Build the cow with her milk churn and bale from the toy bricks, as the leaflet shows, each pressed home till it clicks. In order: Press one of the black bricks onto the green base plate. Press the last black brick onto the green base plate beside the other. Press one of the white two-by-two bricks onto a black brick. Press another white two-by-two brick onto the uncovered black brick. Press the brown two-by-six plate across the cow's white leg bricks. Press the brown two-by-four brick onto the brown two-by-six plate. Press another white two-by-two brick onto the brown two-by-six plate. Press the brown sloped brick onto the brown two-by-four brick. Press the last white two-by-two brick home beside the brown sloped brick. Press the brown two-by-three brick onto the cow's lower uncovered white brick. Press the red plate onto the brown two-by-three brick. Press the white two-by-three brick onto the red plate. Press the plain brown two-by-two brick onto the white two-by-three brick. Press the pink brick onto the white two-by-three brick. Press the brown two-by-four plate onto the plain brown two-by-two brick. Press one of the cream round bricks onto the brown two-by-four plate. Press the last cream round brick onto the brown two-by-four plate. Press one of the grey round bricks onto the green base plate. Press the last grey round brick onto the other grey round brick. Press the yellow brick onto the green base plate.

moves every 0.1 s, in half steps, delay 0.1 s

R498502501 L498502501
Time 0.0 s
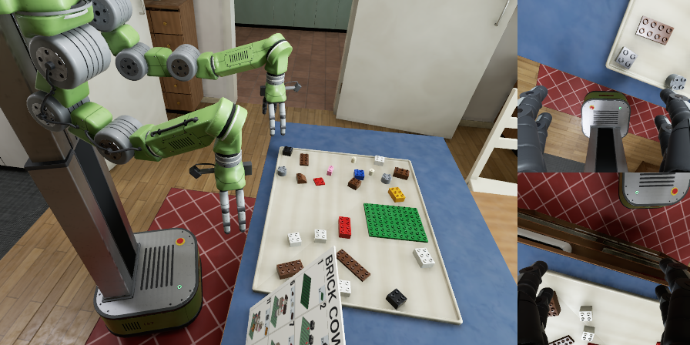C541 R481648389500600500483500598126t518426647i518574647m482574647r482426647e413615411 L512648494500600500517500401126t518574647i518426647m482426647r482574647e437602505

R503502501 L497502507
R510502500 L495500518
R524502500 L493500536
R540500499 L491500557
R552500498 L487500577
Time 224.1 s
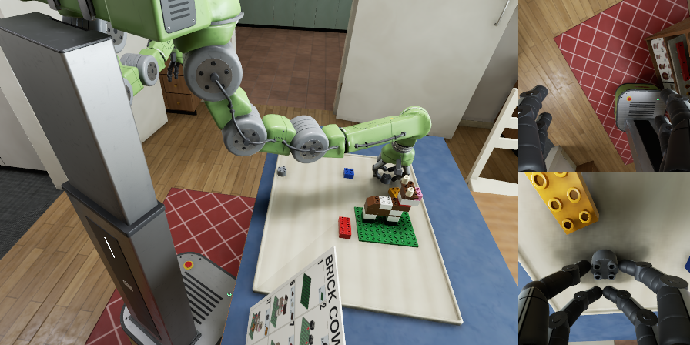C541 R608672451507596529403500523031t518478647i518525646m482505647r482491647e528616416 L420646568500600500581500442126t518574647i518426647m482426647r482574647e402605496

Rt500501500i500499500m500497499r500501500
Rt500514495i500481494m500480489r500518490
Rt500502500i500499500m500498499r500504499
Rt500505498i500492498m500490495r500510496
Rt500518493i500475490m500473484r500526485
Rt500529485i500459478m500460469r500540470
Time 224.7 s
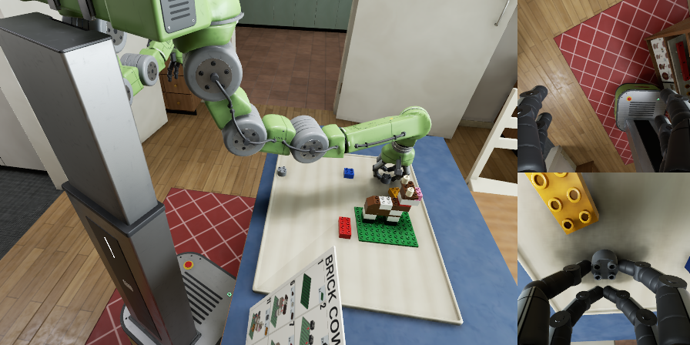C541 R608672451507596529403500523028t518479646i518524646m482505647r482493647e528616416 L420646568500600500581500442126t518574647i518426647m482426647r482574647e402605496

Rt500531483i500456474m500457464r500542466
Rm500458465
Rr500542467
Rt500530484
hold
R499498498
R493480497
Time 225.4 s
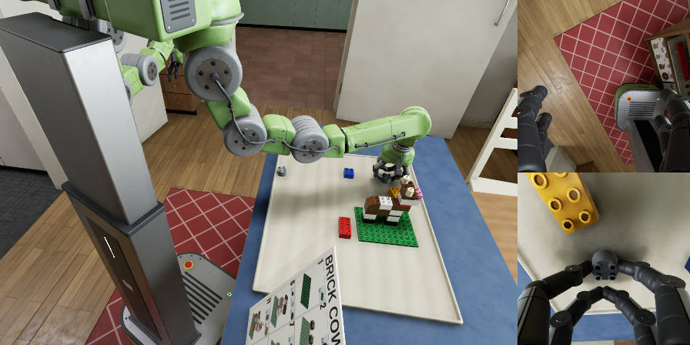C541 R608672451507596529403500523024t518482645i518522646m482503646r482494646e528616416 L420646568500600500581500442126t518574647i518426647m482426647r482574647e402605496

R486458493
R469438483
R448428470501498502500
R433428458501496502500
R426432449
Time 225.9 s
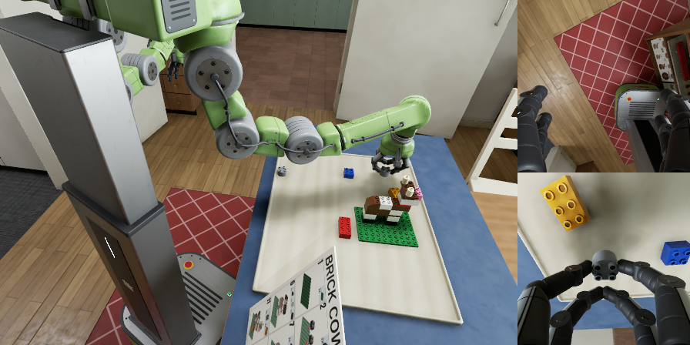C541 R600659447507595529403500522024t518482645i518522646m482503646r482494646e520616413 L420646568500600500581500442126t518574647i518426647m482426647r482574647e402605496

R425438440499494503500
R428444430499494503500
R436450420499494503500
R445456412499494503500
R455460405499494503500
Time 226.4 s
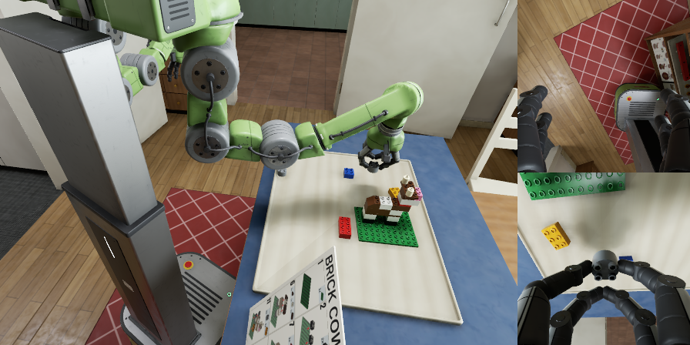C541 R584645432507595530402501519024t518482645i518522646m482503646r482494646e509614407 L420646568500600500581500442126t518574647i518426647m482426647r482574647e402605496

R464468397499494503500
R478480389498494501500e493462468
R490498389498494501500e505474468
R501528398498494501500
R504560413
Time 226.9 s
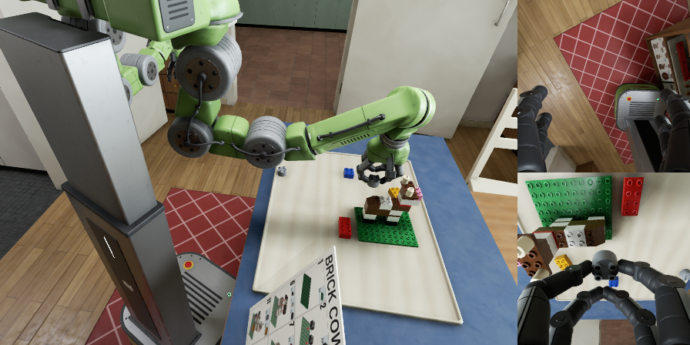C541 R577637406505595530401501515024t518482645i518522646m482503646r482494646e503607399 L420646568500600500581500442126t518574647i518426647m482426647r482574647e402605496

R506588438498496501500
R503600462
R501598480
R500586490
R499570496
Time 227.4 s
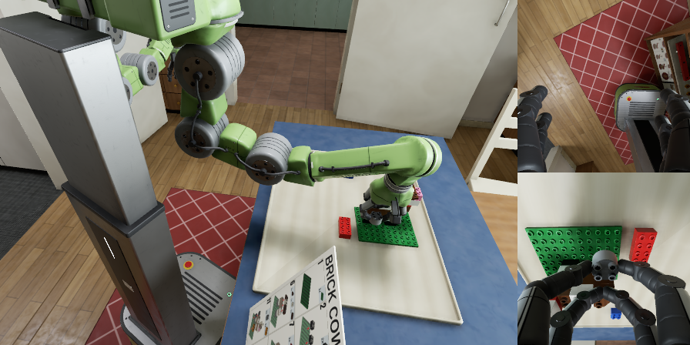C541 R578660391503595530401499512024t518482645i518522646m482503646r482494646e504619394 L420646568500600500581500442126t518574647i518426647m482426647r482574647e402605496

R499554498
R497532499
hold
hold
hold
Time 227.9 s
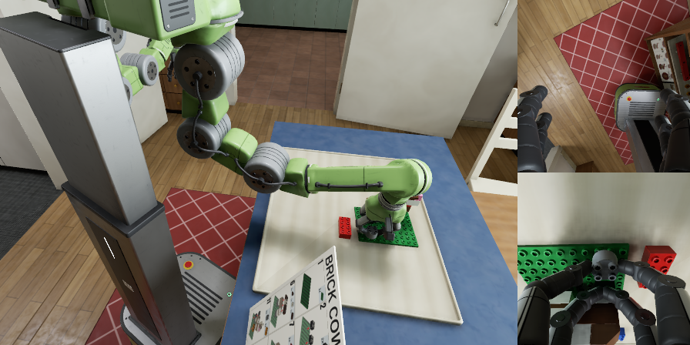C541 R578669391503595530401500512024t518482645i518522646m482503646r482494646e503623395 L420646568500600500581500442126t518574647i518426647m482426647r482574647e402605496

R497502499
R499504498
R499506498500498500500
R499506498
R497508499
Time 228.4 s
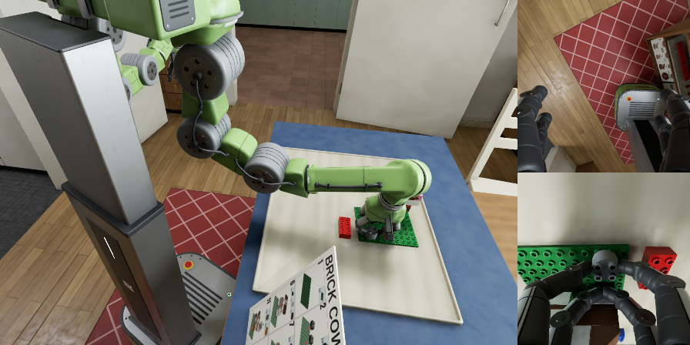C541 R578669391503595530401500511024t518482645i518522646m482503646r482494646e503623395 L420646568500600500581500442126t518574647i518426647m482426647r482574647e402605496

R498510501
R498514501
R497518499
R496522501
R496526501
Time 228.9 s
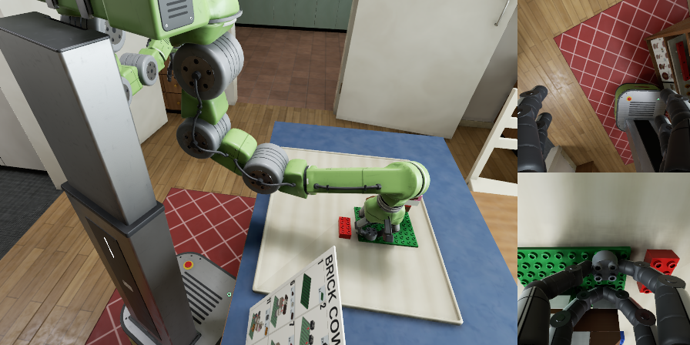C541 R578671391504596529401501511024t518482645i518522645m482503646r482494646e503624395 L419646568500600500581500442126t518574647i518426647m482426647r482574647e402605496

R496522501
R496522501
hold
hold
R497514499t500516493i500476491m500476485r500524486
R497508499t500499500i500499500m500499500r500501500
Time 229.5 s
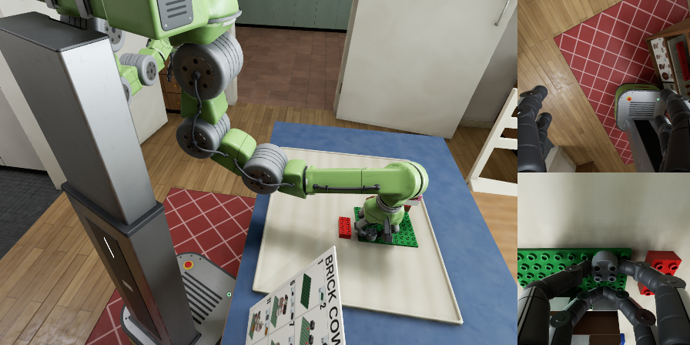C541 R578671391504596529401501511024t518482645i518522645m482503646r482494646e503624395 L419646568500600500581500442126t518574647i518426647m482426647r482574647e402605496

R500506500i500501500m500501500r500499500
R500504500t500499500i500501500m500501500r500499500
R499502498t500499500i500501500m500501499r500499499
R497500499t500498500i500502500m500502499r500498499
R497498499t500490501i500509501m500512500r500488500
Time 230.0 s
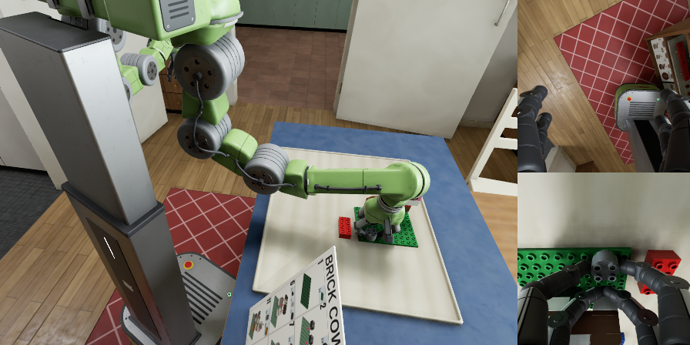C541 R578671391503596529401500511030t518478645i518524645m482507646r482491646e503624395 L420646568500600500581500442126t518574647i518426647m482426647r482574647e402605496

R499492498t500486501i500515501m500520500r500480500
R499462498t500490500i500512501m500521500
R500430500t500497500i500504501m500514500r500489500
R501408502t500502500i500498500
R503400501t500504500i500495500
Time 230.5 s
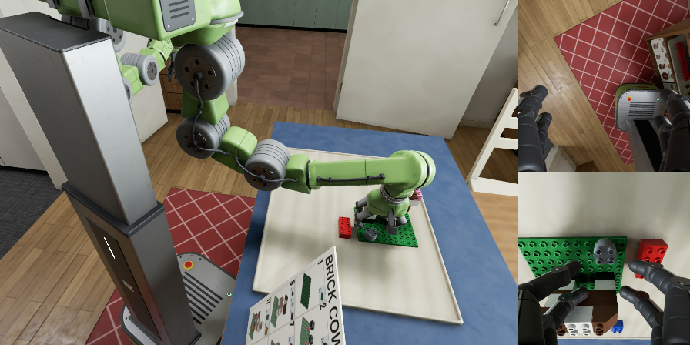C541 R578659391503596529401500511053t518467646i518536646m482529647r482472646e504618395 L420646568500600500581500442126t518574647i518426647m482426647r482574647e402605496

R507394500501502502500i500495500
R513392501t500502500i500495500
R525394505500504500500r500499500
R537400509500508500500
R558418518500512500500
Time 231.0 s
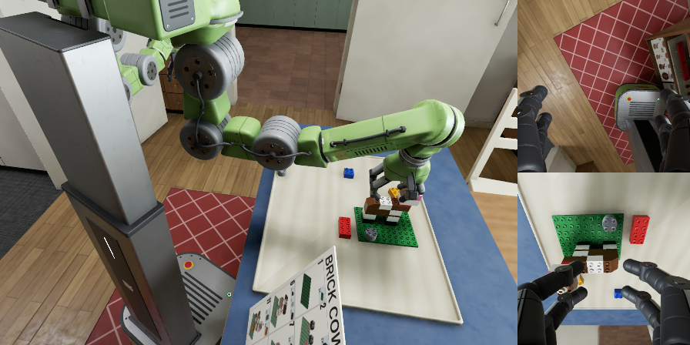C541 R582634392504596529401500514044t518470646i518530646m482529647r482471646e509604393 L420646568500600500581500442126t518574647i518426647m482426647r482574647e402605496

R575438532500518500500
R579460553500522500500e564464512 Le501496502
R573476571502526499500e553476524
R552492591501530497500e530494537
R529502603501530497500
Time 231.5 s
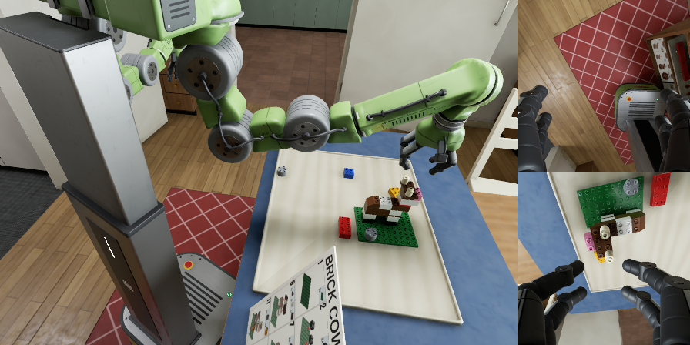C541 R602621406509596528406499534044t518470646i518530646m482529647r482470646e525592398 L420646568500600500581500442126t518574647i518426647m482426647r482574647e402605496

R504508609501528497500
R485512609501528497500
R468516606502526499500
R459518603502524499500
R448518598502522499500
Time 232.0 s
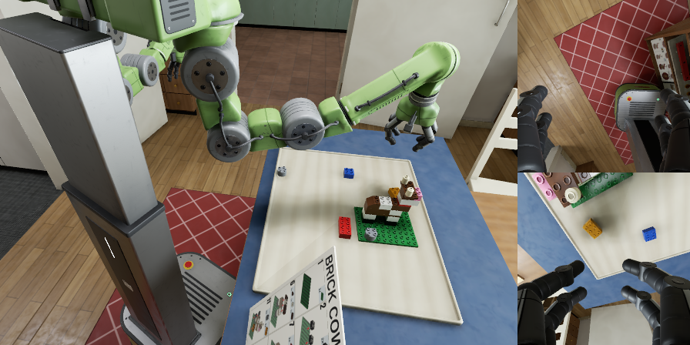C541 R599624434516596524417500555044t518470646i518530646m482529647r482470646e521602410 L420646568500600500581500442126t518574647i518426647m482426647r482574647e402605496

R441518595502522499500
R435520593501522502500
R430522589501520502500
R425522582501520502500
R422522577501520502500
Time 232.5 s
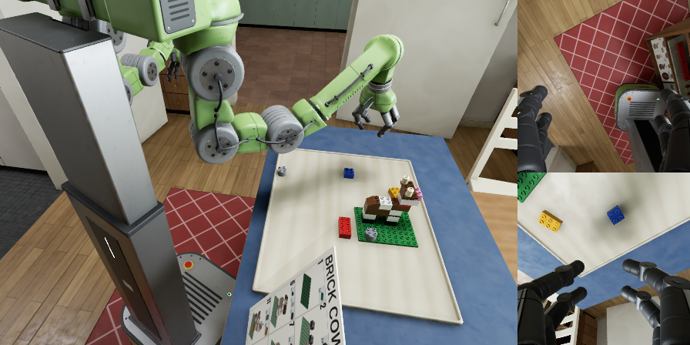C541 R584628456521595521428500569044t518470646i518530646m482529647r482470646e512610418 L420646568500600500581500442126t518574647i518426647m482426647r482574647e402605496

R416524572501520502500
R412526567501522502500
R407528559501522502500
R404530551501522502500
R399534537500524500500
